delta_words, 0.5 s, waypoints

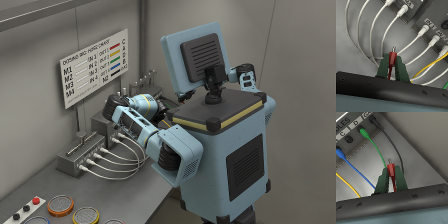R 128 1089 1963, -20 85 49, 85 -10 52, 15. L -102 1089 1538, -50 87 -2, -3 0 100, 15. Base. Camera 1218, 2 51 86, 100 -4 0

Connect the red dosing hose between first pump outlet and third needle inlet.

R left 77 down 2 away 16 tipaway 2 ccw 20 tipright 3 close 15 L left 48 up 7 away 69 cw 20 close 15 B500500500
